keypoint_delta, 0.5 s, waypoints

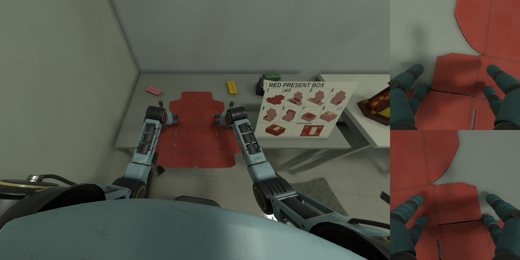R 168 623 444, -2 88 47, 98 11 -15, 89, tips 19 -53 131, 19 53 131, -19 53 131, -19 -53 131. L -156 623 450, 3 88 47, 98 -11 14, 89, tips 19 53 131, 19 -53 131, -19 -53 131, -19 53 131. Base. Head 8 58. Camera 1431, 0 85 53, 100 0 0

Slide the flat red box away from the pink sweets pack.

R500500495495500500503502498t500500500i500500500m500499500r500500500 L497501495507499500499502499t500500500i500500500m500500500r500500500 B500500500
